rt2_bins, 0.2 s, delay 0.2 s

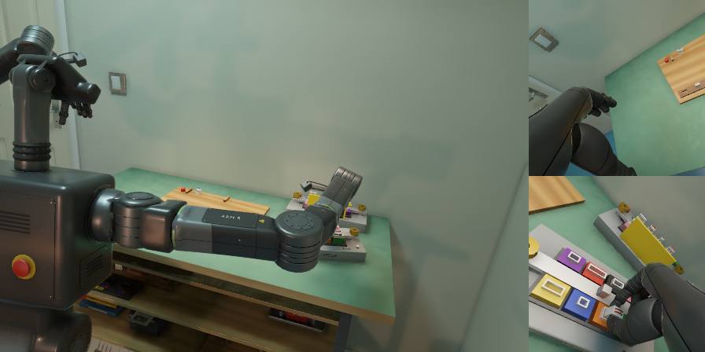R 444 -639 86, -1 0 -100, 100 9 -1, 1, tips 12 35 124, 16 57 125, 7 44 65, -10 42 58, -22 41 53. L 386 123 361, 0 0 -100, -100 0 0, 96, tips 15 12 123, 21 -106 124, 4 -106 125, -13 -107 122, -28 -104 102. Base. Camera -558 -544 598, 93 10 -34, 14 -99 9

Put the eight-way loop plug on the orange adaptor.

0 128 127 126 128 128 128 255 128 128 128 128 128 128 128 128 128 128 128 128 128 128 128 128 128 128 128 128 128 0 128 128 128 128 128 128 128 128 128 128 128 128 128 128 128 128 128 128
